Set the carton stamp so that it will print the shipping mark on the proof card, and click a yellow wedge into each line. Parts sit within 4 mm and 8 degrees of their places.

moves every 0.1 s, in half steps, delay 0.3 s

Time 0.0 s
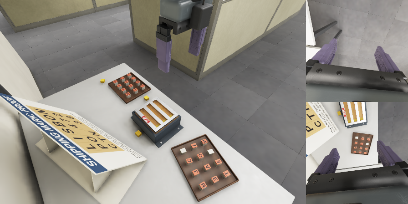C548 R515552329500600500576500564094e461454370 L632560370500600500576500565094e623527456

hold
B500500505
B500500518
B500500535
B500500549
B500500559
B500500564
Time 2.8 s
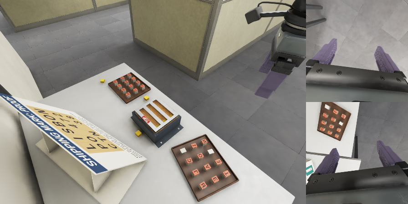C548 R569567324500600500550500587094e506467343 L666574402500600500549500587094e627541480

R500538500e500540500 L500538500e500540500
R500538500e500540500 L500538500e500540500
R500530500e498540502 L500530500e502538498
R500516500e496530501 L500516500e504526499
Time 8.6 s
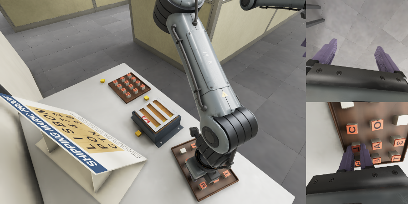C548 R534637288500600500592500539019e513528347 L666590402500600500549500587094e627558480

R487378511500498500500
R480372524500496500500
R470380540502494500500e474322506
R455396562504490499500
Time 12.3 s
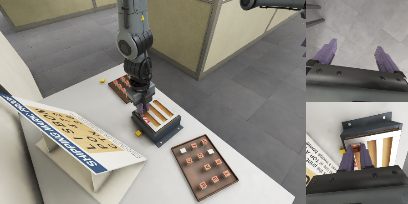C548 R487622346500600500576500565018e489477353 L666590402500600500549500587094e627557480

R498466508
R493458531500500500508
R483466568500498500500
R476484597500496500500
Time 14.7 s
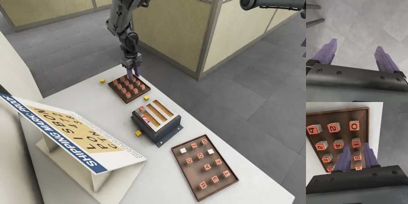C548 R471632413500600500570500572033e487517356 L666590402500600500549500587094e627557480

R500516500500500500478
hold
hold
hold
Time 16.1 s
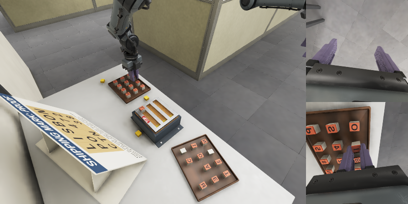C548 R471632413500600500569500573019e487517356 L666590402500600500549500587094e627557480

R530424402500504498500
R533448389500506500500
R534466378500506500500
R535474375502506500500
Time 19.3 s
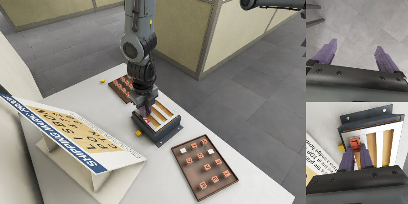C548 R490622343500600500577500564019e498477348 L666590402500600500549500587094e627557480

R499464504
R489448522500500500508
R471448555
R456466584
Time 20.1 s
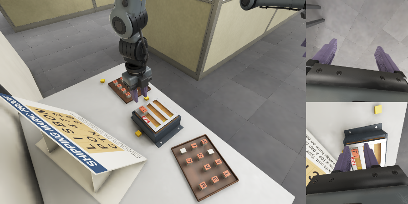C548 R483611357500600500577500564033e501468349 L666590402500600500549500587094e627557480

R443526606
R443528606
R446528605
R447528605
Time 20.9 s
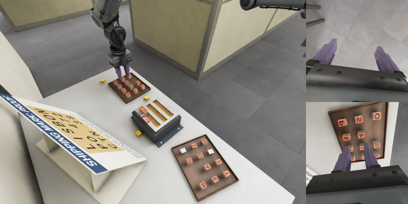C548 R458622405500600500576500565033e488504352 L666590402500600500549500587094e627557480

R493528513
R500518502
R502508498
hold
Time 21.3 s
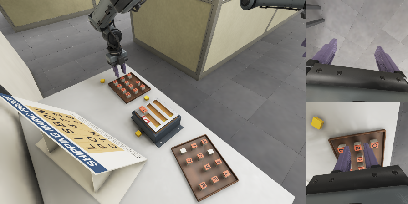C548 R452630417500600500575500566033e482520361 L666590402500600500549500587094e627557480

R500500498
hold
R500508500
R500520500
R502524500
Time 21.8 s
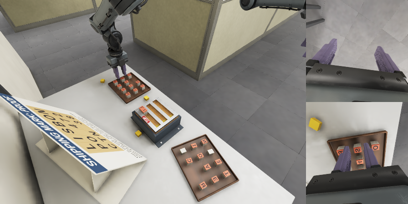C548 R452632417500600500575500566033e482522362 L666590402500600500549500587094e627557480

R502522500
R500516500500498500478
hold
hold
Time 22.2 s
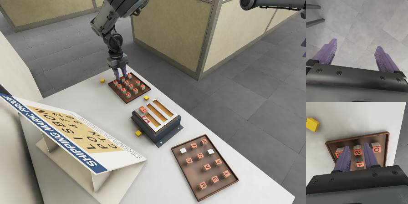C548 R452635417500600500575500566033e482524363 L666590402500600500549500587094e627557480

hold
hold
hold
R500482500
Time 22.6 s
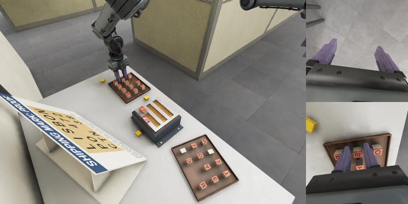C548 R452637417500600500575500566026e482525363 L666590402500600500549500587094e627557480

R500452498
R502420490500492500490
R508394481500478500500
R518384465500460500500
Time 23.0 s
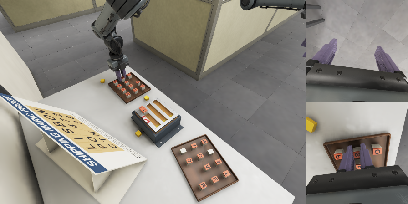C548 R453636417500600500575500566019e482524363 L666590402500600500549500587094e627557480

R528390447500440498500
R538408431500420498500
R543432419500406498500
R548454415500400498500
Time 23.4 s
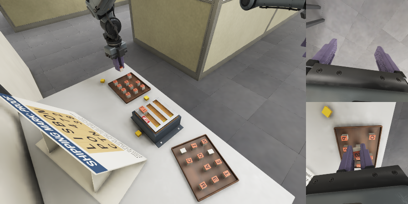C548 R454614412499600500562501578019e484508355 L666590402500600500550500587094e627557480

R549472413500396498500
R547484412500396500500
R547490412500396500500
R547492412500396500500
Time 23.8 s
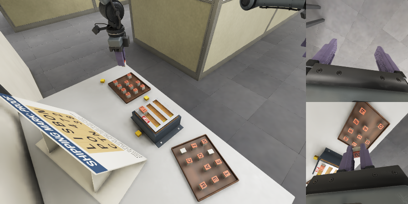C548 R464598395500600500499500600018e496482348 L666590402500600500549500587094e627557480

R547492410500396500500
R547492410500396500500
R547492412500396500500
R547500412498398500500
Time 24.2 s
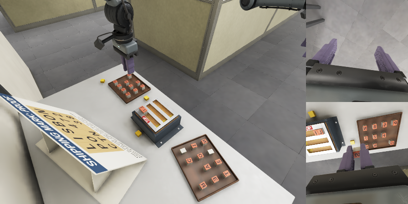C548 R474595376500600500427500569018e509466347 L666590402500600500549500587094e627557480

R547512412498398498500
R543540419500406500500
R536576432500420500500e499554477
R525592454500442500500
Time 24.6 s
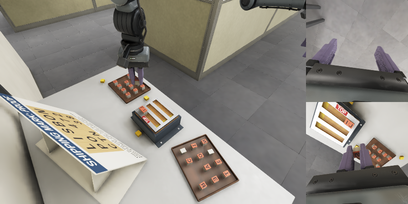C548 R484594356500600500400500496018e520459347 L666590402500600500549500587094e627557480

R511584478498470500500
R504564491498490500500
R503542497
R500522500
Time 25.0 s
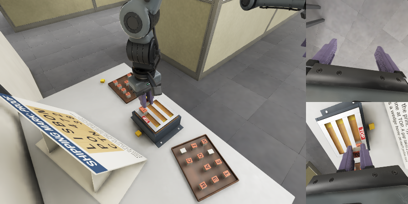C548 R492608341500600501421501439018e520468343 L666590402500600500549500587094e627558480

hold
hold
hold
hold
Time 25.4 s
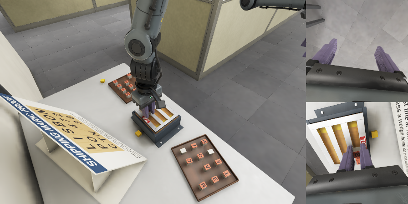C548 R493619340500600500423500436018e514476342 L666590402500600500549500587094e627557480

R500502502
R500506502
R500510502
R500510502
R498512502
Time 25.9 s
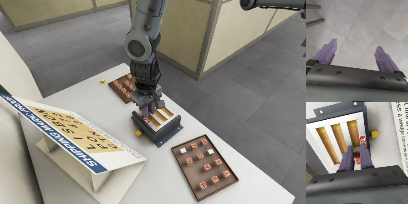C548 R493619340500600500423500436018e514477342 L666590402500600500549500587094e627558480

R498512502
R500508502
hold
R500502500
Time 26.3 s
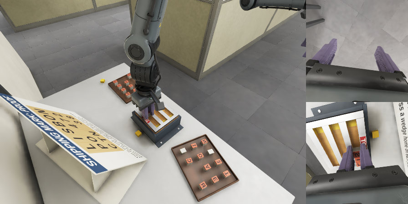C548 R492622340500600500423500436018e513479342 L666590402500600500549500587094e627558480

hold
R500502500500500500510
R500502500500500500507
hold
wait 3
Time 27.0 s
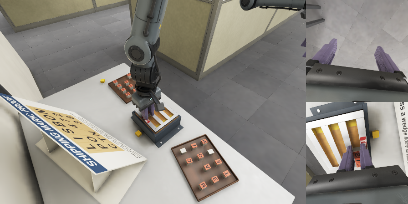C548 R492622340500600500423500436018e512479342 L666590402500600500549500587094e627557480

R500496502
R499476504
R498454510500498500508
R491448539
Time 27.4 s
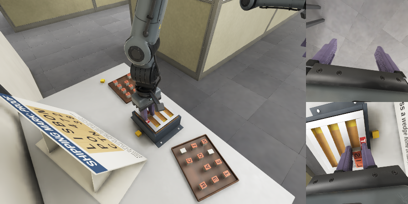C548 R492622340500600500423500436025e512480342 L666590402500600500549500587094e627558480

R483458574500496500500
R475484599500494500500
R473508611500494500500e476534497
R474524615500494500500
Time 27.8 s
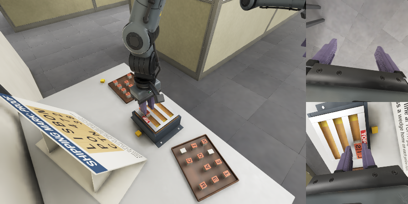C548 R491614344500600500424500435025e516473342 L666590402500600500549500587094e627557480

R474530613500494500500
R472532613500494500500
R473534611500494500500
R473536609500496500500
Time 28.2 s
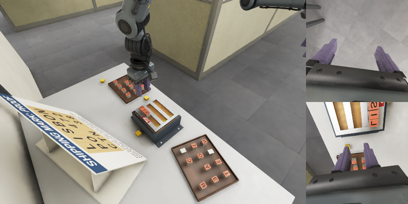C548 R486614368500600500427500432033e512479342 L666590402500600500549500587094e627557480

R477538601500496500500
R482540578500496500500
R489538549
R495532523
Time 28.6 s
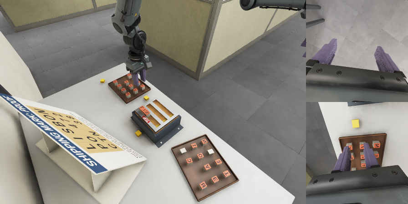C548 R480622393500600500430500429033e496495347 L666590402500600500549500587094e627557480

R499524506
R500512498
hold
hold
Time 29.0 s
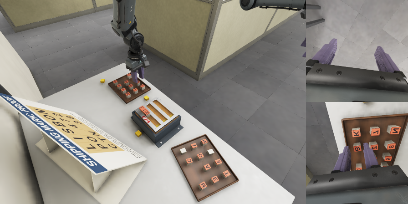C548 R477630405500600500431500427033e486506354 L666590402500600500549500587094e627557480

hold
R500514500
R500526502500502500500
R500526502
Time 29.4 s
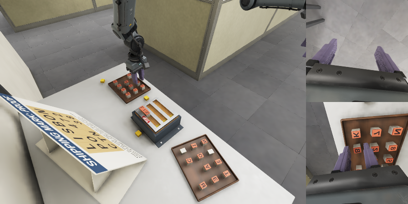C548 R477632405500600500431500427033e486507354 L666590402500600500549500587094e627557480

R500518500500500500478
R500510500
hold
hold
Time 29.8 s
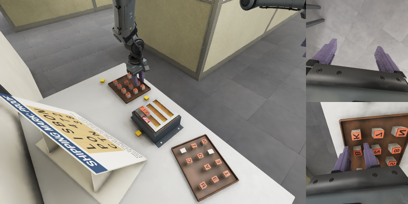C548 R477636405500600500431500428033e484509356 L666590402500600500549500587094e627557480

hold
hold
R498494500
R501468496
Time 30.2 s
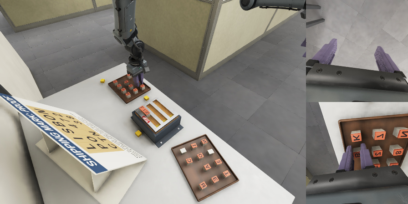C548 R477637405500600500431500428019e484510356 L666590402500600500549500587094e627557480

R503440486500500500490
R510420455500502500500
R521414427500504498500
R528426402500504498500
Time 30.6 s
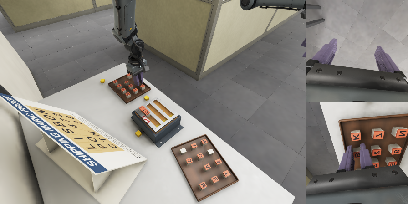C548 R478634405500600500431500428019e485508355 L666590402500600500549500587094e627557480

R532446388500504500500
R533462380502506500500
R534470378502506500500
R534474376500506500500
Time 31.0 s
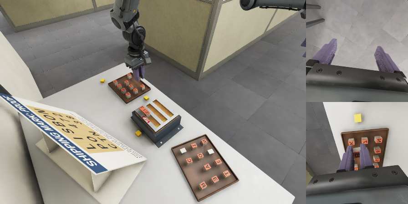C548 R481617390500600500429500430018e500490345 L666590402500600500549500587094e627557480

R532478376500506500500e557450501
R532492376500504500500e541470501
R532510384500504500500e518490500
R523534417498504500500e493518496
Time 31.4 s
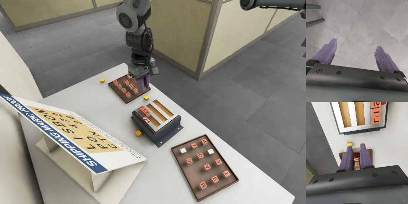C548 R489609363500600500426500433018e517473342 L666590402500600500549500587094e627557480

R513552454
R504548482
R501530496
R500514500
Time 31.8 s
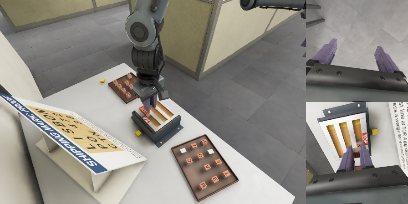C548 R495611339500600500424500435018e522471342 L666590402500600500549500587094e627558480

hold
hold
hold
R500502502
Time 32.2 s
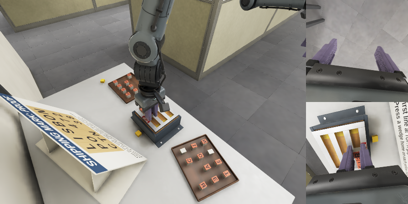C548 R496619337500600500424500435018e517477341 L666590402500600500549500587094e627558480

R500506502
R500508500
R500510500
R500512502
R497512503
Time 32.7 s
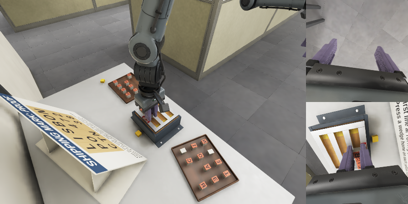C548 R495620337500600500424500435018e517477341 L666590402500600500549500587094e627558480

R498508502
hold
hold
hold
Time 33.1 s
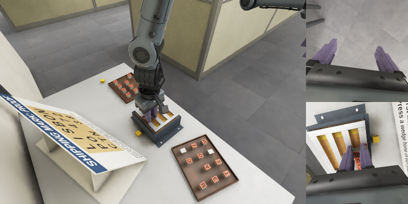C548 R495622337500600500424500435018e515479341 L666590402500600500549500587094e627558480

R500502500500500500510
R500502500500500500507
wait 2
R500484502
R499460506
